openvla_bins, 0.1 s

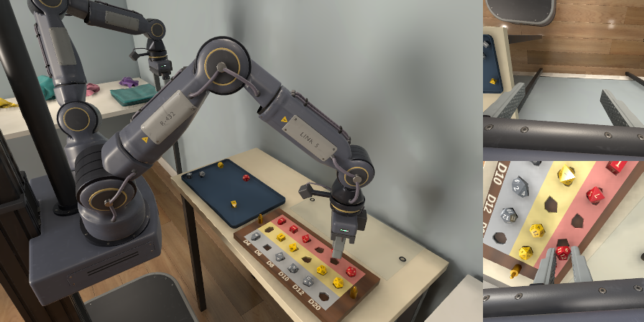R 224 204 688, 2 87 50, 28 -48 83, 22. L -305 -270 1145, 2 87 49, -53 -41 74, 110. Base. Camera 1363, -2 -87 -49

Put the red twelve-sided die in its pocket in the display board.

128 130 129 128 128 128 0 128 128 128 128 128 128 255 128 128 128
